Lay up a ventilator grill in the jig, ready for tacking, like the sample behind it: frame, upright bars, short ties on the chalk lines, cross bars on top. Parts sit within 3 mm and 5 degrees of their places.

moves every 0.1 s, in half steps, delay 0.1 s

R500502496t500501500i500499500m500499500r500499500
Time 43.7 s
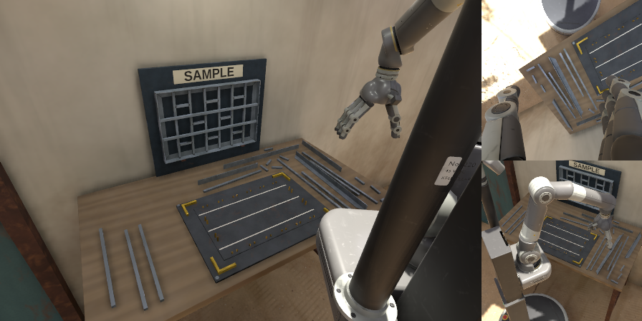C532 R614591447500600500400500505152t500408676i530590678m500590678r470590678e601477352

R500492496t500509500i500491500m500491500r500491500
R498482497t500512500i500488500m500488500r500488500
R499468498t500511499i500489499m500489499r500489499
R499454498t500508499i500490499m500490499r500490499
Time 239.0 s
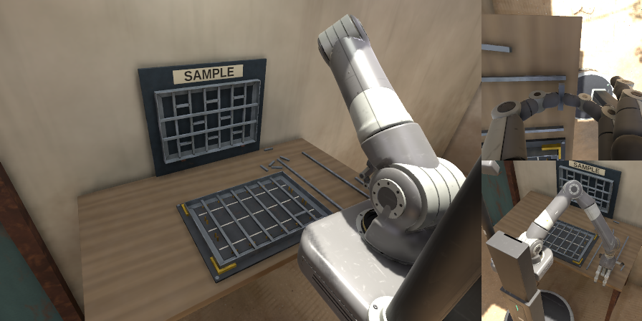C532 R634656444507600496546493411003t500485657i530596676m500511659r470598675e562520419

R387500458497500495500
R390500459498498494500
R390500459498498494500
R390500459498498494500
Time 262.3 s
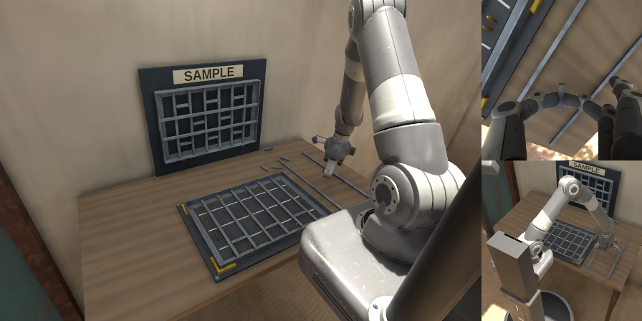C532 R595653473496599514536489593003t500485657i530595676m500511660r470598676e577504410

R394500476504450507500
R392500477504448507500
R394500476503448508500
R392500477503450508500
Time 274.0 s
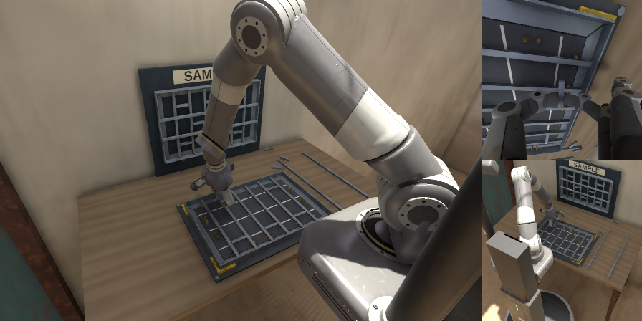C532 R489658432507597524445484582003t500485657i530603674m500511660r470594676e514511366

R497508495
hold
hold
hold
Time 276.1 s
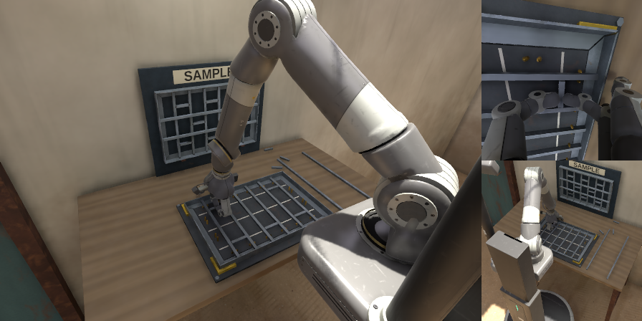C532 R488666430490598515450482585003t500485657i530603674m500511660r470594676e524510385

Rt500504498i500502499m500492496
Rt500499500i500501500m500500501
Rt500498500m500502500
Rt500496500m500503499
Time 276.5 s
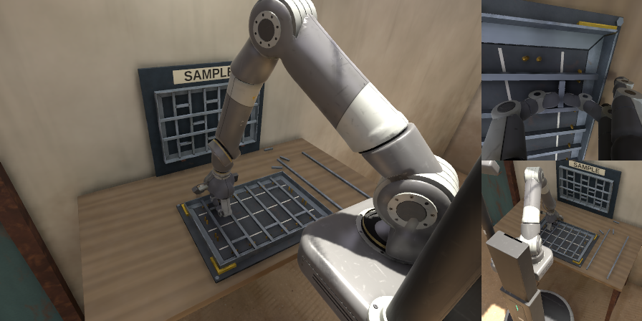C532 R488666430490598515450482585006t500484657i530603674m500513661r470594676e524510385

R502502499t500496500i500499501
Rt500496501i500502499m500503499r500504498
Rt500496501
Rt500496501i500502499
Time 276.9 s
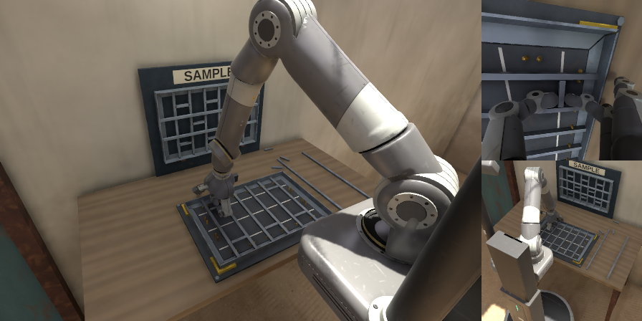C532 R488666430490598515450482585011t500482656i530604673m500516660r470597675e524510385

Ri500501499
Rt500496502
hold
hold
R504486502t500496502m500501500
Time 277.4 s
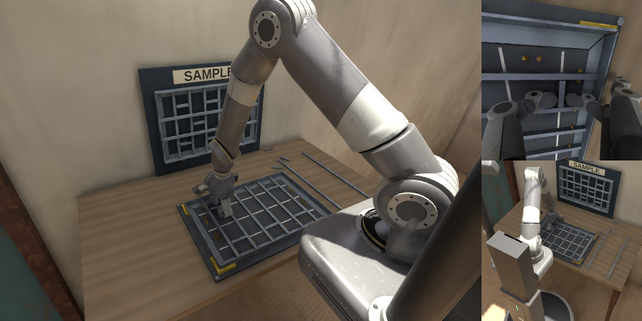C532 R488666430490598515450482585014t500480656i530601675m500517660r470598675e524510385

R508468509500502500500
R530458535497508499500t500501501i500508495r500510495
R554460565496512498500i500513491r500516491
R566474584495516496500t500503500i500520486r500516490
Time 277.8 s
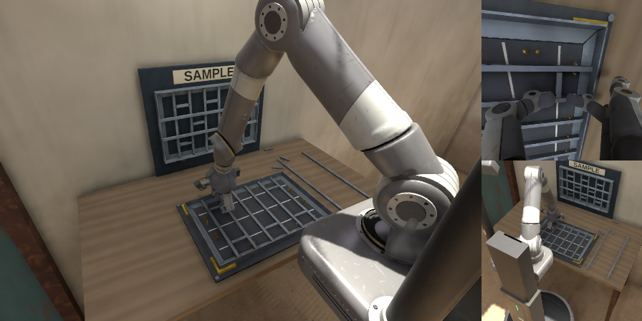C532 R493659435491599514453483587017t500477658i530602674m500518660r470603673e531505386

R570490586495518496500i500516488r500516489
R570498586494516499500i500512491r500512491
R571500588494516499500i500506495r500509493
R572500587493518497500i500507494
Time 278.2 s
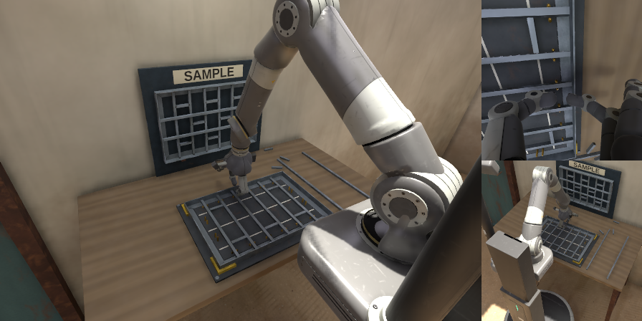C532 R509657454495599511464488593015t500479658i530619662m500518660r470622660e539508398

R570500586495518496500r500502498
R570500586496516498500
R572500587496516498500r500501499
R572500587494516499500r500503497
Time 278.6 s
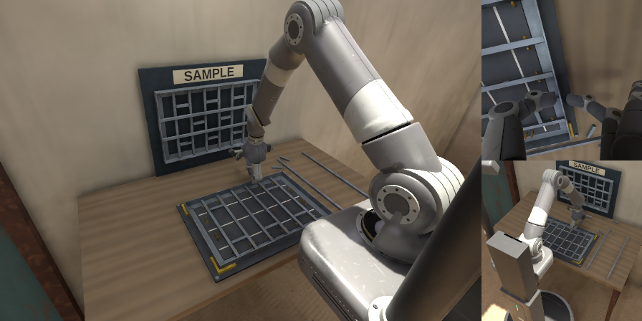C532 R525657474498600507476493597015t500479658i530624657m500518660r470622659e546514409

R570500586496516500500
R571500588497518499500
R571502585496518498500
R562508574494514499500
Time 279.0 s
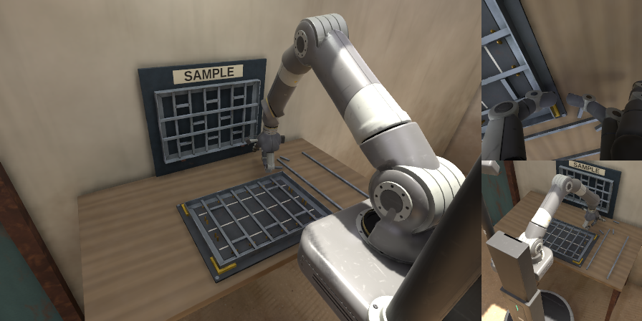C532 R541657493500600503490497599015t500479658i530625657m500518660r470622659e554524419

R550514563497512499500
R534518542500508500500
R519518521500504500500
R505512508
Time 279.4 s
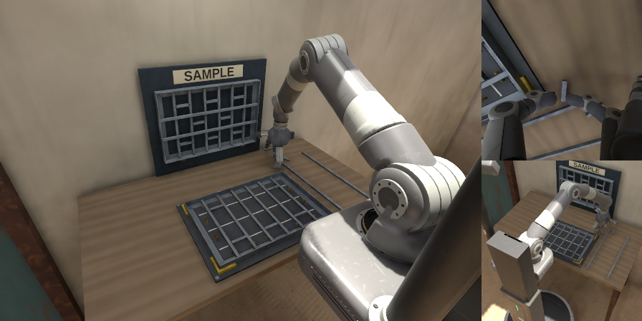C532 R551660505500600500498500600015t500479658i530625657m500518660r470622659e558533426

hold
hold
R500498500
hold
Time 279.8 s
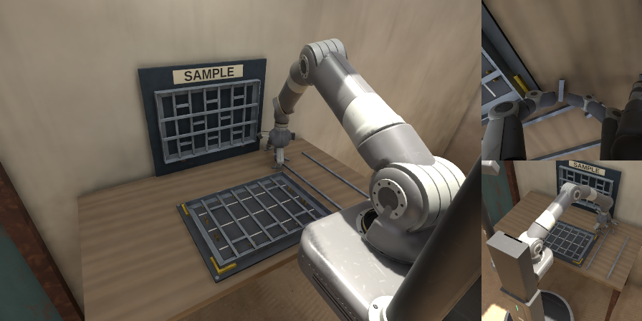C532 R551661505500600500498500600015t500479658i530625657m500518660r470622659e558534426

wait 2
R502500499
hold
R501500502
hold
R500500500
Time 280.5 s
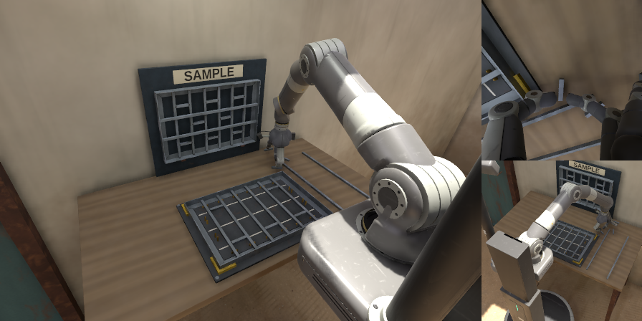C532 R551661506500600500498500600015t500479658i530625657m500518660r470622659e558534426

R499508498
R494524499
R494534499
R497530499
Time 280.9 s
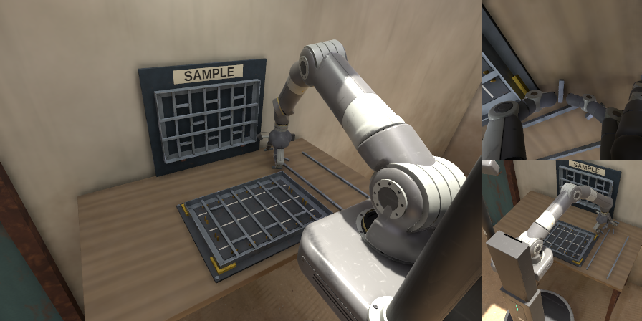C532 R551664505500600500498500600015t500479658i530625657m500518660r470622659e558537427

R499522498
R501516497
R500510500
hold
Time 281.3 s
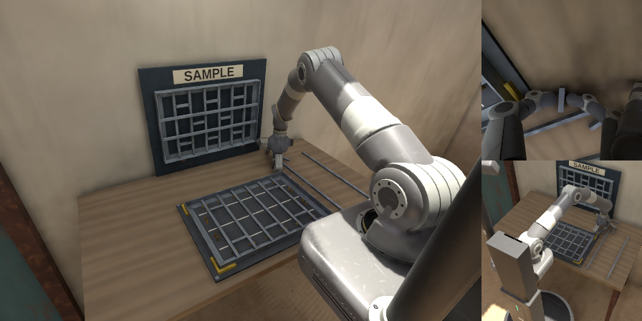C532 R550669505500600500498500600015t500480658i530625657m500518660r470622659e558539428

hold
Rt500504500m500496500r500502498
Rt500505500
Rm500495500
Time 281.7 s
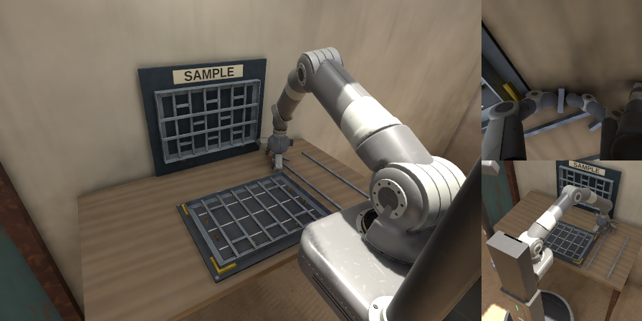C532 R550669505500600500498500600010t500482657i530625657m500515660r470622660e558539428

Rt500504500m500496500
Rt500501500m500497499
Rt500506496i500497503m500488493r500499500
Rt500511492i500493506m500480487r500496503
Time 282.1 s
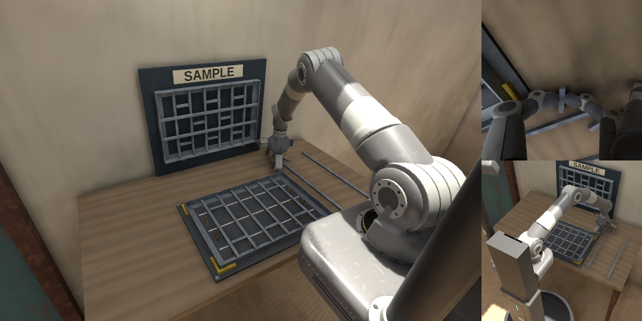C532 R550669505500600500498500600006t500484657i530624657m500513659r470621660e558539428

Rt500513491i500492507m500478485r500493506
Rt500514492i500492506m500478486r500492506
R501504497498502501500i500492506r500492506
Ri500492506m500477486r500492506
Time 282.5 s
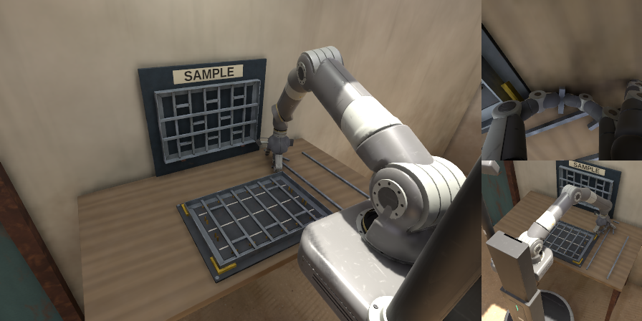C532 R550669506500600502498498600003t500486656i530617663m500513659r470617664e558538428

Ri500492506r500492506
hold
R500502496i500492506r500492505
R501486494
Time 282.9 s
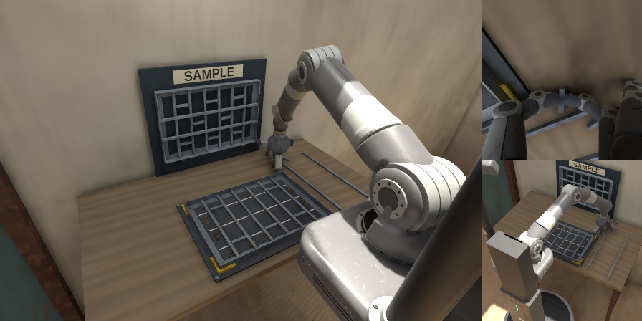C532 R550668506500600502498498600003t500486657i530614666m500512659r470614666e558538427

R499468491496498500500
R484446472499494498500r500492505
R466432448501488494500r500492505
R450450423505482492500
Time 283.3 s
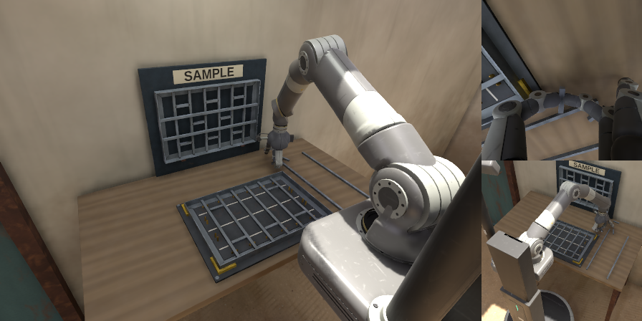C532 R547658500501600503493498600003t500486657i530608670m500512659r470604672e555527421

R442480406508478490500
R441496400509476492500
R439498399509476492500
R439498399509476492500
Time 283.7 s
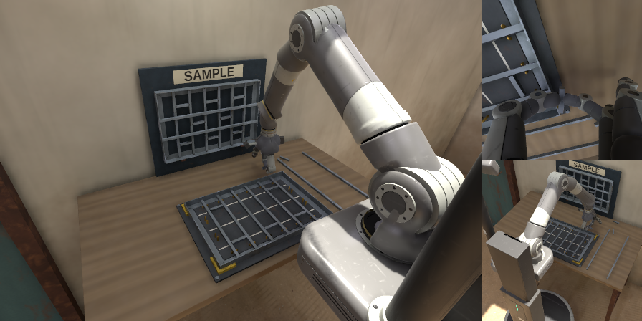C532 R534655478506599511475491597003t500486657i530608670m500512659r470600674e545513407

R438500400509474492500
R438502400508474495500
R443502404508476495500
R451508413508480495500
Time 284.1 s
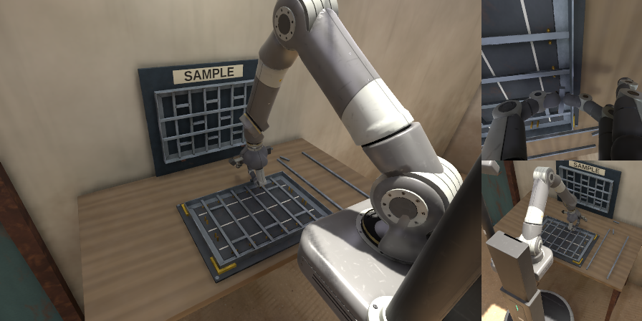C532 R520656456508598520457486589003t500486657i530608670m500512659r470600674e533506390

R458516427507482496500
R471522452505488497500
R485522476
R495514492500498500500
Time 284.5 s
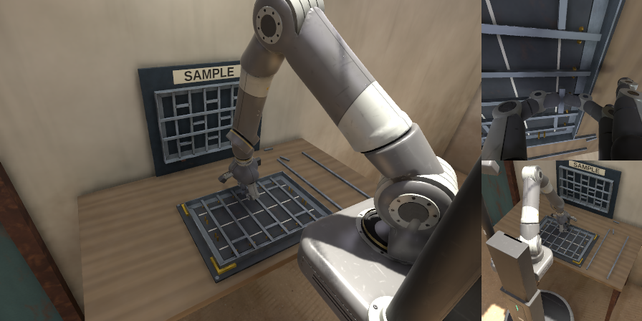C532 R514660445508597525448483584003t500486657i530608670m500512659r470600674e525507381

R499504498
hold
hold
R500506500
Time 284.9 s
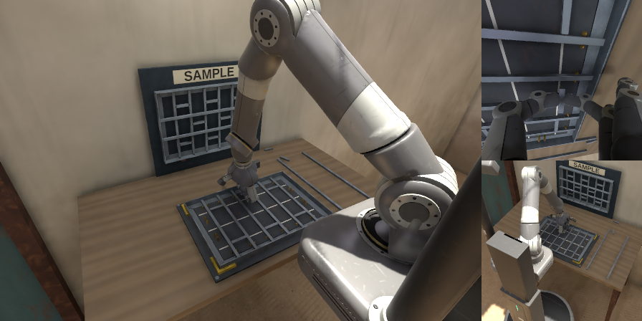C532 R513660445508597525448483584003t500486657i530608670m500512659r470600674e525508381

R501512497
R501514497
R499512498
R497510499498500504500
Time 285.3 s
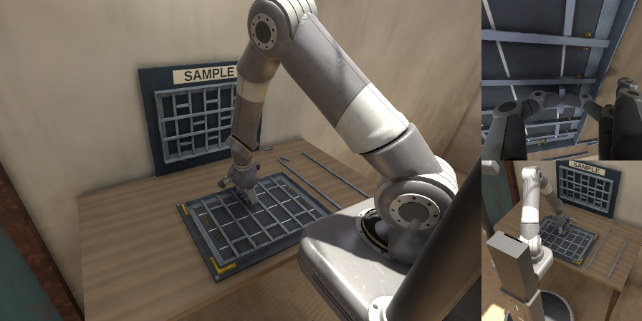C532 R513663444508597524448483584003t500486657i530608670m500512659r470600674e523510382

R497508499494500509500
R503506501491500515500
R502506499489500519500
R503506501490500518500
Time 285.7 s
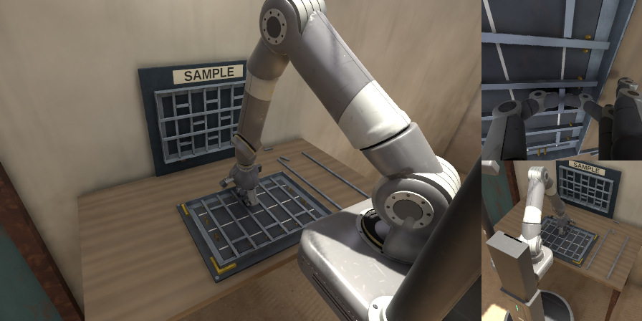C532 R513665444498598519450483585003t500486657i530608670m500512659r470600674e533508393

R504506502493500514500
R501504502495500508500
R501502502498500504500
hold
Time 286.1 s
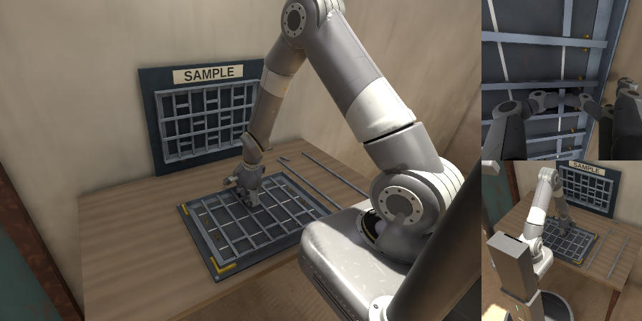C532 R513666444491598515451483585003t500486657i530608670m500512659r470600674e541508399

hold
hold
Rt500507497m500487493
Rt500499500m500499500
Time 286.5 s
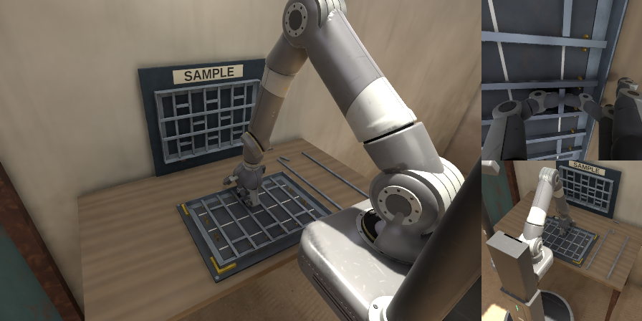C532 R513666444491598515451483585003t500486657i530608670m500512659r470600674e542508400

Rt500498500m500501500
Rt500497500m500502500
Rt500496500m500503499
Rm500502499
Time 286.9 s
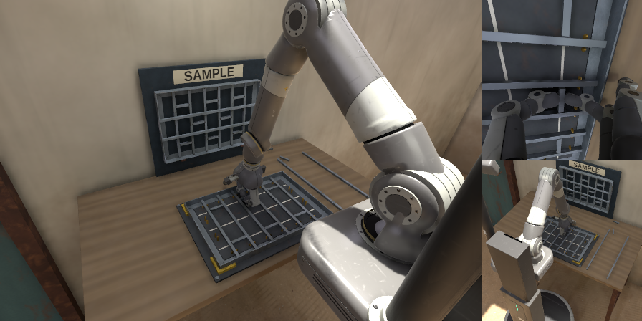C532 R513666444491598515451483585008t500484656i530608670m500515660r470600674e542508400

hold
Rt500497501
hold
Rt500497501
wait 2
R502482499t500495502i500507495m500502500r500511493
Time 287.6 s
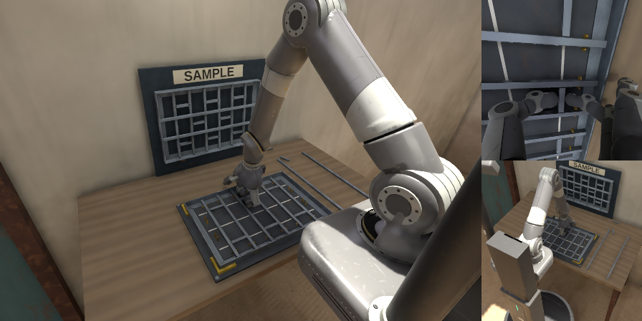C532 R513666444491598515451483585012t500481656i530608670m500517659r470600674e542508400

R508462502500496500500t500494503m500503501r500517488
R534444519496484498500t500497502i500513490r500518487
R564440533494472494500t500500501r500514489
R586458545492462495500i500509492r500509493
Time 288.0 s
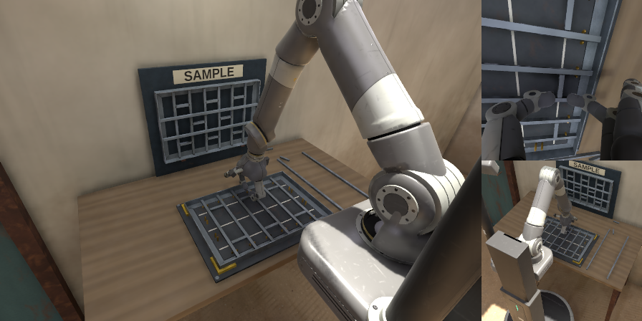C532 R521655448492599512441485579019t500477658i530619662m500519660r470618662e553501399

R596482550491458494500r500506495
R601496554492456491500i500504496e577510538
R603500553492454491500i500505496e568516535
R602498551494454490500r500501499
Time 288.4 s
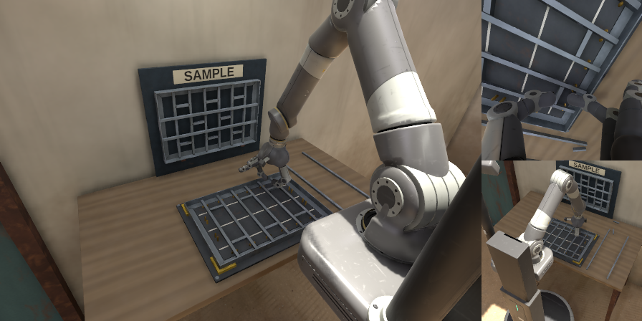C532 R543653459495600503417494555018t500478658i530621661m500519660r470624657e571502407

R605500552494454490500
R603502553495454489500
R603500553498454489500
R602500551500454488500
